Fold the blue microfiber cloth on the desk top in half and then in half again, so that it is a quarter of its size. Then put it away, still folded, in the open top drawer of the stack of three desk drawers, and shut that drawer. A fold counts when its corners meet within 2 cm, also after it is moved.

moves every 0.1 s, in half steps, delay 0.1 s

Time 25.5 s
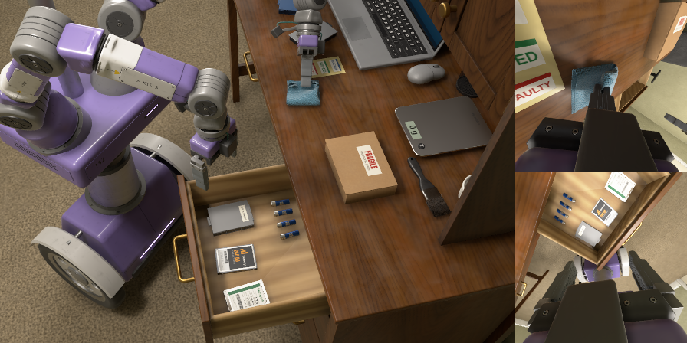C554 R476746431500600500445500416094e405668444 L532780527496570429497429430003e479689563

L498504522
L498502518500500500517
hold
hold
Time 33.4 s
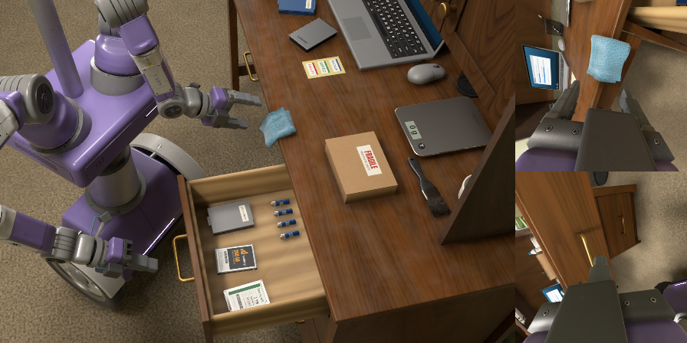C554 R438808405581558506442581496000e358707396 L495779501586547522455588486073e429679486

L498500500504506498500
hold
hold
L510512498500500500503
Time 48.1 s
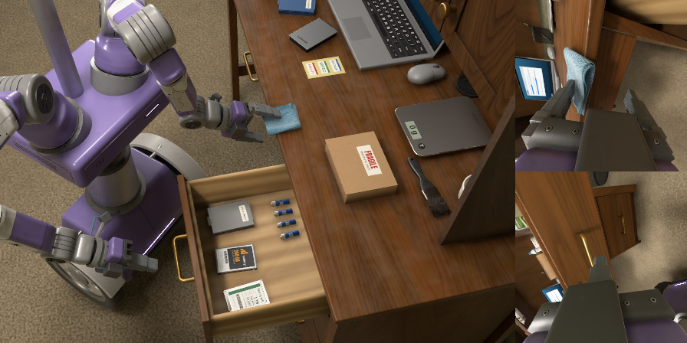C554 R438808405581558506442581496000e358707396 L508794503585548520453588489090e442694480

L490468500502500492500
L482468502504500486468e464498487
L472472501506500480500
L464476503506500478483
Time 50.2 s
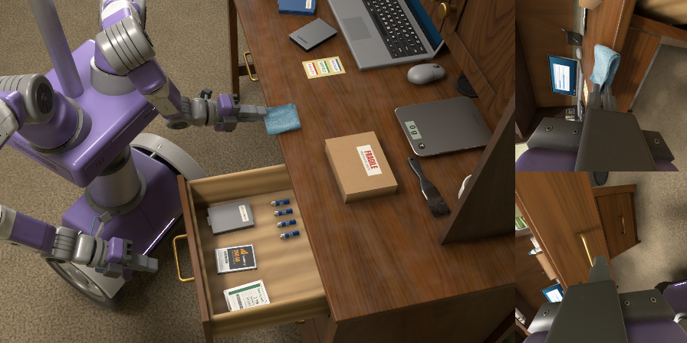C554 R438808405581558506442581496000e358707396 L504783504594527521474596494002e431696474

L498502498
L498506498
hold
hold
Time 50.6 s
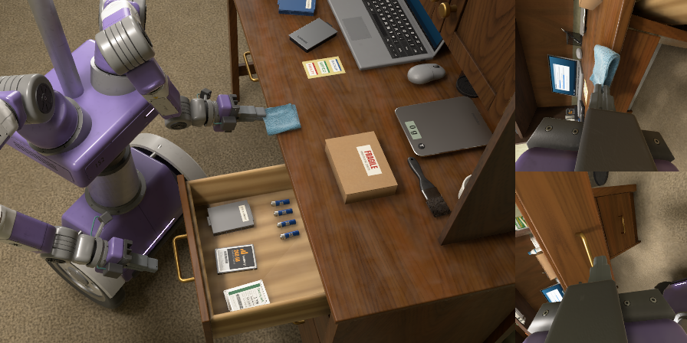C554 R438808405581558506442581496000e358707396 L504784504594527521474596495002e431697474

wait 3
L500494504
L500490508500502498500
L500490510500504496500
L502492510500506496500
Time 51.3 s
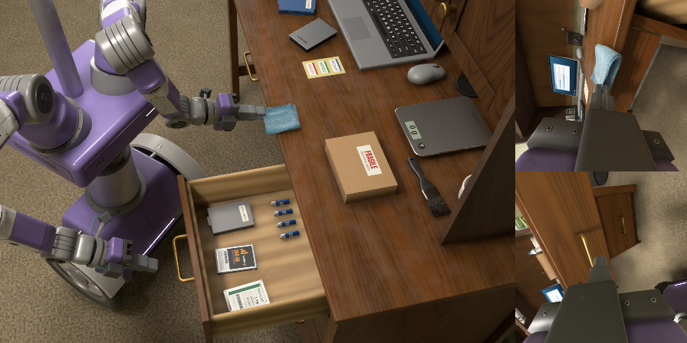C554 R438808405581558506442581496000e358707396 L503782505594526520474597495002e431697474

L504494512502506494500
L504496514502506494500e496522488
L502500514502506492500e500528486
L502498514500506492500e506528490
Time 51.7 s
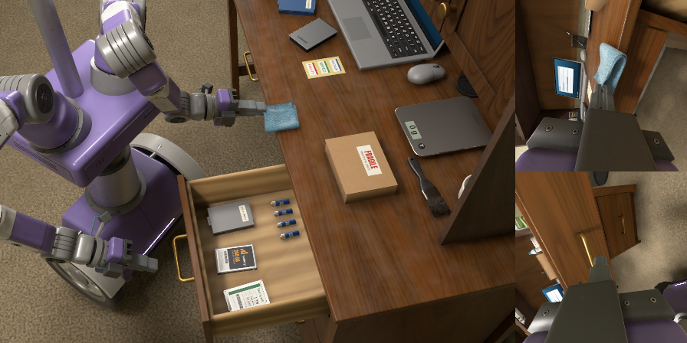C554 R438808405581558506442581496000e358707396 L504781507596523517477597496002e431699473

L502500514500506492500
L502498512502506494500
hold
hold
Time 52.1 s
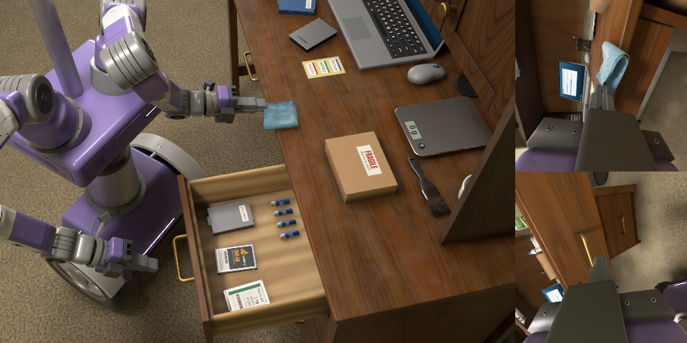C554 R438808405581558506442581496000e358707396 L505781510598517512483599498002e433705471

L500500500
hold
L500502502
L500502506500498498500
L502502512500496496500
L502502514500494496500
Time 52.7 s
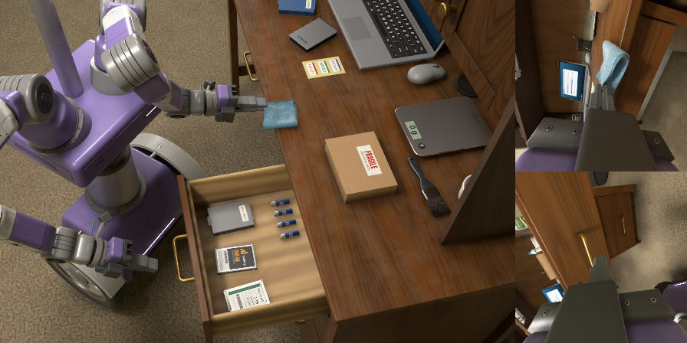C554 R438808405581558506442581496000e358707396 L505781511598516513484599498002e433707470

L500502514500494498510
L500502510
hold
hold
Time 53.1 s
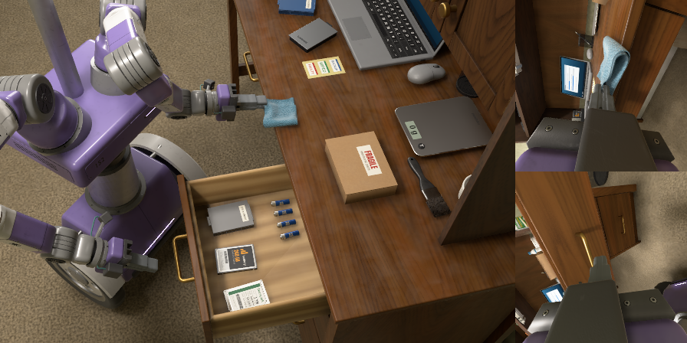C554 R438808405581558506442581496000e358707396 L505782514598515516485599498002e434707470

hold
hold
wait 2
L496496498500498500500
L490492496500494500504
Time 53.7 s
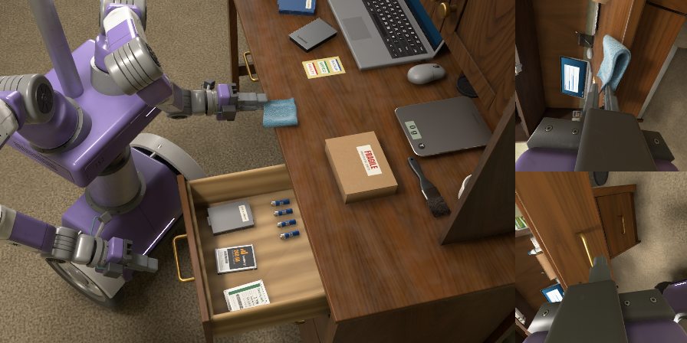C554 R438808405581558506442581496000e358707396 L505781514597515517485599498012e434707470

L484494494500490500500
L478498492498488500506
L474500491500486500500
L476502491500486500523
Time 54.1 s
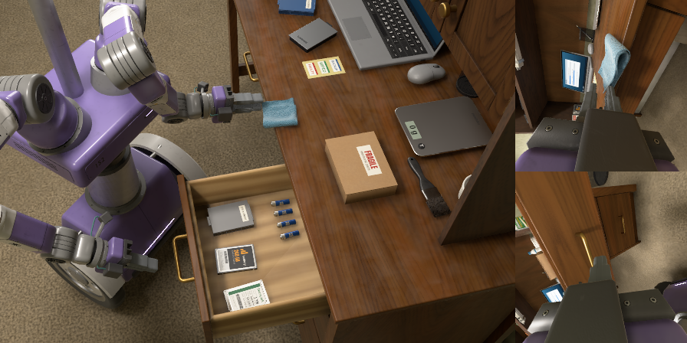C554 R438808405581558506442581496000e358707396 L500781512596515525486599496018e430703471

L482510488498492506500
L488518486496498514528
L494520486494502516500
L498516488496504514500
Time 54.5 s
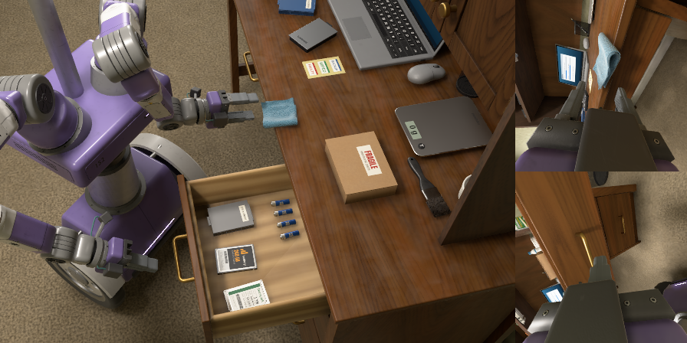C554 R438808405581558506442581496000e358707396 L497784509593523527478597493060e430699473

L500510492e498494502
hold
hold
hold
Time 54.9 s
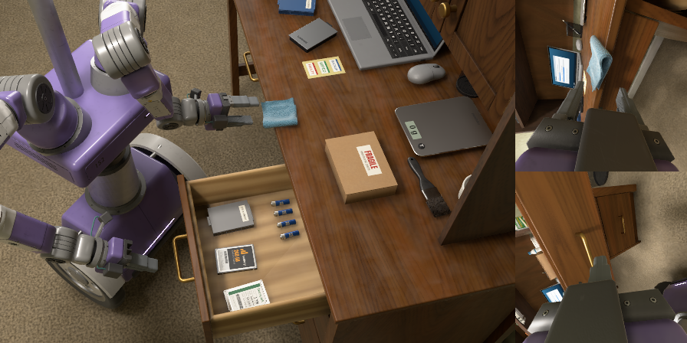C554 R438808405581558506442581496000e358707396 L497785508593526526475597493060e429699473

L514504504498502504513
L528506505498506506516
L538508505498508506500
L540510505498508508520
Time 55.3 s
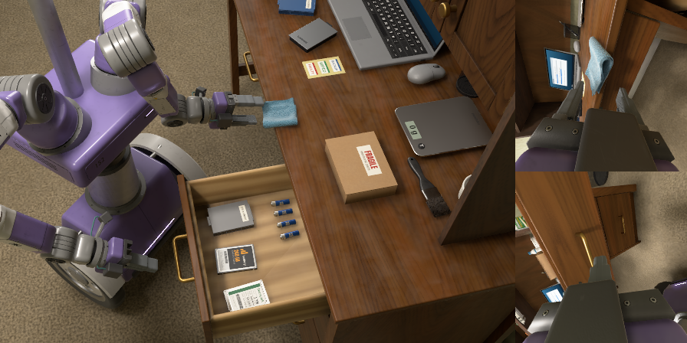C554 R438808405581558506442581496000e358707396 L502786509593529522471596493071e434698474

L540512505498508508500
L536512505498508506500
L526514503498506504500
L516518502
